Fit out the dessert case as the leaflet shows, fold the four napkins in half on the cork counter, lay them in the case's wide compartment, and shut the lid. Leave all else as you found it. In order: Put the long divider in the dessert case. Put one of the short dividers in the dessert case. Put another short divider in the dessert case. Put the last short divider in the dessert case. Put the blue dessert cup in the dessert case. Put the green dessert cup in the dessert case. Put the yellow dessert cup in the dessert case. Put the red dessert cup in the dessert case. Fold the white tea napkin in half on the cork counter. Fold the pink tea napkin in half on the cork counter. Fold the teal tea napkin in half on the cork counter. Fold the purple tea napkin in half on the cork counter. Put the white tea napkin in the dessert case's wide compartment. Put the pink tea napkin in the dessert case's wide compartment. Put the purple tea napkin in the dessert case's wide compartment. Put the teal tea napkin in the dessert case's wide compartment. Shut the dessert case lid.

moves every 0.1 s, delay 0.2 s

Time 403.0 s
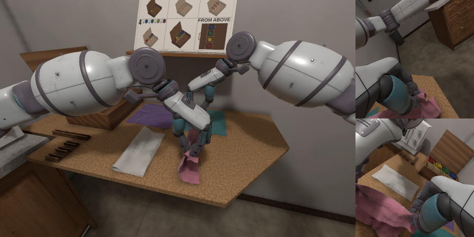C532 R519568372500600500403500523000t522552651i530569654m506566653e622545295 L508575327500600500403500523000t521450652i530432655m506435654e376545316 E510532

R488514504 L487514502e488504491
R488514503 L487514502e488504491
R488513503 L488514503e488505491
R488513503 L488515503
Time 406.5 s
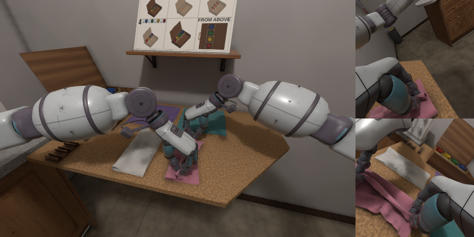C532 R517598372500600500403500523000t522552651i530569654m506566653e623561292 L501599329500600500403500524000t521450652i530432655m506435654e369555310 E510532

R502502500
hold
hold
L500500499
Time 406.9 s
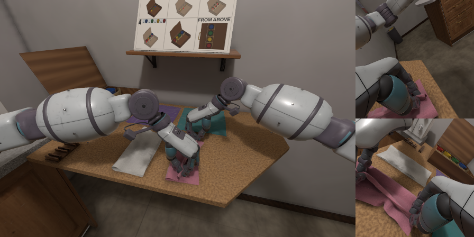C532 R519600372500600500403500523000t522552651i530569654m506566653e625562291 L503600329500600500403500524000t521450652i530432655m506435654e370556310 E510532

R499501501501499500500 L501501499501499500500
R498503501 L501502499
R498503501501500500500 L501503499
R498503501501500500500 L501503499501500500500
hold
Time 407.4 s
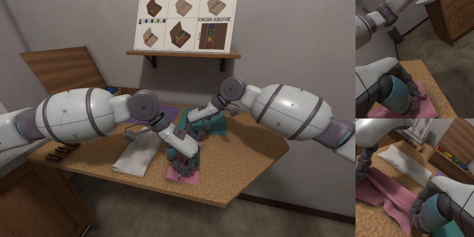C532 R519601372500600501403500523000t522552651i530569654m506566653e624562291 L503601328500600501403500523000t521450652i530432655m506435654e370556310 E510532

R499502500
hold
hold
L500501500
hold
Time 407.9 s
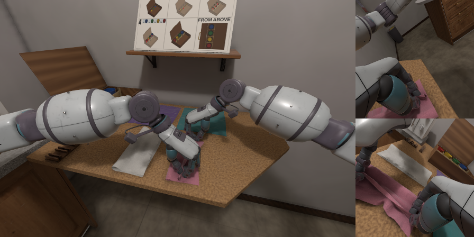C532 R518601372500600502403500523000t522552651i530569654m506566653e624563291 L503601328500600502403500523000t521450652i530432655m506435654e370557310 E510532

R500501500 L500502500
R500502500
L500502499
hold
